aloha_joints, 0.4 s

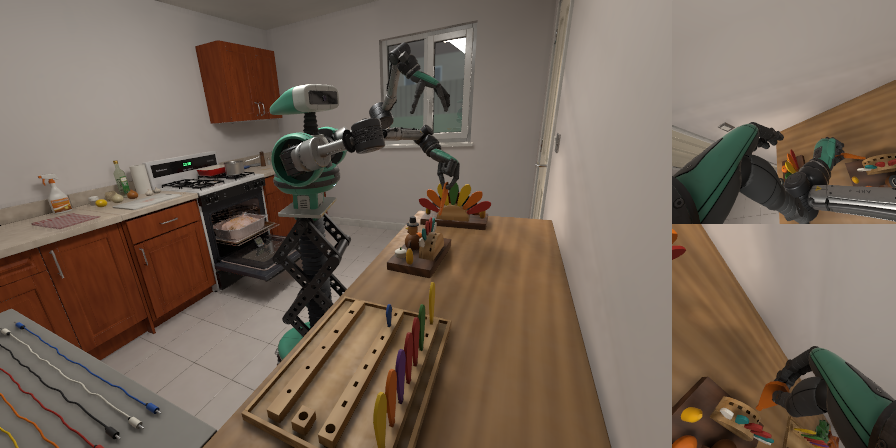R joints 109 19 -104 85 63 -101 70, 553 -113 1125, -11 -45 -88, 95 -30 4, 0, tips 17 39 125, 25 55 125, 8 53 126, -10 43 56, -22 42 50. L joints 114 3 -57 67 62 -112 54, 491 -39 1394, 0 0 -100, -100 0 0, 96, tips 15 12 123, 21 -106 124, 4 -106 125, -13 -107 122, -28 -104 102. Torso joints 334. Base. Camera 452 -1299 1402, -25 91 -33, 97 24 -8
[1.996, 0.047, -0.992, 1.164, 1.073, -1.951, 0.942, 1.00, 0.015, 0.012, 0.123, 0.021, -0.106, 0.124, 0.004, -0.106, 0.125, -0.013, -0.107, 0.122, -0.028, -0.104, 0.102, 1.901, 0.324, -1.807, 1.480, 1.093, -1.760, 1.223, 0.00, 0.017, 0.039, 0.125, 0.025, 0.055, 0.125, 0.008, 0.053, 0.126, -0.010, 0.043, 0.056, -0.022, 0.042, 0.050, 0.334, 0.000, 0.000, 0.000]

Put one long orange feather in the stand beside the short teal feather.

[1.997, 0.049, -0.990, 1.165, 1.074, -1.952, 0.942, 1.00, 0.015, 0.012, 0.123, 0.021, -0.106, 0.124, 0.004, -0.106, 0.125, -0.013, -0.107, 0.122, -0.028, -0.104, 0.102, 1.820, 0.304, -1.884, 1.490, 1.044, -1.691, 1.316, 0.00, 0.014, 0.066, 0.113, 0.022, 0.044, 0.121, 0.005, 0.040, 0.119, -0.010, 0.043, 0.056, -0.021, 0.041, 0.051, 0.333, 0.000, 0.000, 0.000]
